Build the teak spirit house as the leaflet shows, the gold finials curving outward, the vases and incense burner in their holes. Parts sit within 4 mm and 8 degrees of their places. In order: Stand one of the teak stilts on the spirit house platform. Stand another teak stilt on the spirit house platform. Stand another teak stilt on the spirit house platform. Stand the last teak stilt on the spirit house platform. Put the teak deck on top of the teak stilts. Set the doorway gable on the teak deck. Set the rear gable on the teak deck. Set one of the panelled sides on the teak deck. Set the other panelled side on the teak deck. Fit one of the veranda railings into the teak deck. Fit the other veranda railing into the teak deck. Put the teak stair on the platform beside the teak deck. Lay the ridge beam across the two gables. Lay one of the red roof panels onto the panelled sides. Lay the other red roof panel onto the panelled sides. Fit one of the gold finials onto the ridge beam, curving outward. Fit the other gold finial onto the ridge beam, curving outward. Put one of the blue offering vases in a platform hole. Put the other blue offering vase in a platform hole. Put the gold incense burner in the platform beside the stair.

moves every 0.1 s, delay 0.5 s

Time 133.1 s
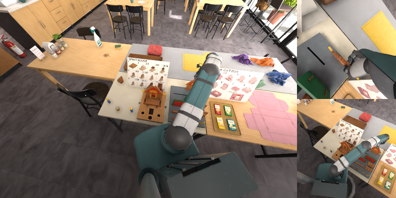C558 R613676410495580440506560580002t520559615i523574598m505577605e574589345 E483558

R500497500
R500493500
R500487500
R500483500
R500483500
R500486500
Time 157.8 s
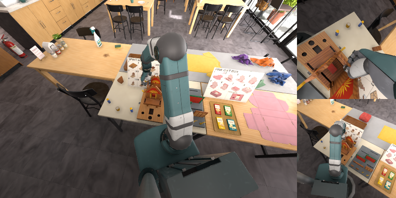C558 R503660389560580498420560505001t520558615i522573599m505575605e516547326 E483558

R501505500
R501510500
R501515500
R500519500
R500517500
R500513500
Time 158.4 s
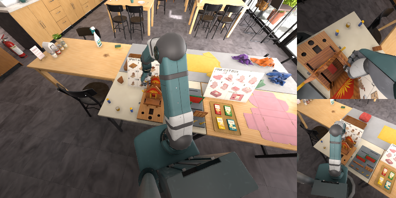C558 R503661389560580498420560506001t520558615i522573599m505575605e516547326 E483558

R500510500
R500507500
R500504500
hold
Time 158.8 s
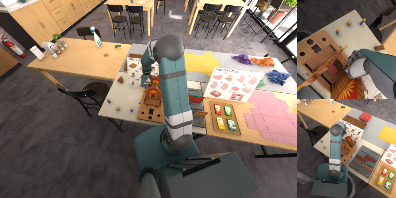C558 R503668389560580498420560506001t520558615i522573599m505575605e515550330 E483558

hold
Rt499494504i500499500m500499500
Rt498481507
Rt499479507
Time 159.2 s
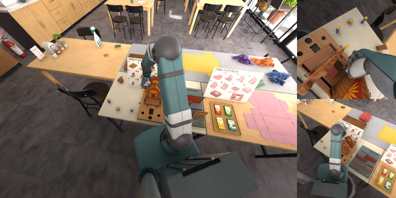C558 R503672389560580498420560506001t520558615i522573598m505575605e515551331 E483558

Rt499481505i500501500m500501500
Rt497482503
Rt497489502
Rt498494501
hold
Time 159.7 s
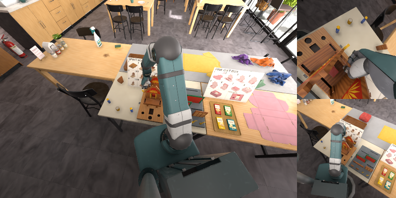C558 R503672389560580498420560506010t518549620i522572598m505574605e514552331 E483558

hold
R499497500
R497492500
R498483500
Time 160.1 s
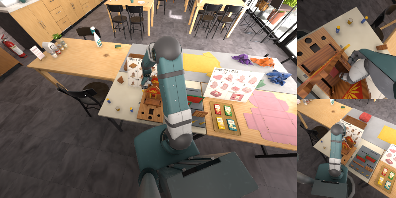C558 R503672389560580498420560506030t516529624i522573598m505575605e514552331 E483558

R501475500
R507473498500503500500
R514477495499505500500
R527485491499509500500
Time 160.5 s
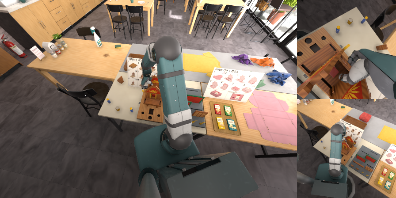C558 R503671389560580498420560506030t516529624i522573598m505575605e514551330 E483558

R539492488500513500500
R547499486500516500500
R550505485499517500500
R550509484499518500500
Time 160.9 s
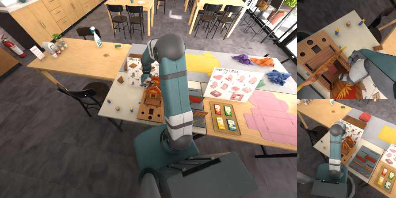C558 R504661389560580496420560508030t516529624i522573598m505575605e517546325 E483558

R549510484500518500500
R548510483500518500500
R547511482499518500500
R546511481499519500500
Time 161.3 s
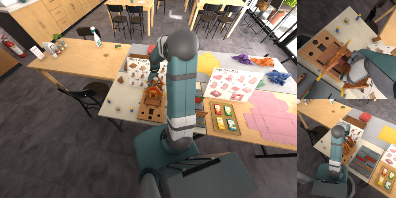C557 R522658383557580484423560524030t516529624i522573598m505575605e526542321 E483558

R545511481500519500500
R544510480500518500500
R543510479500518500500
R542510478500518500500
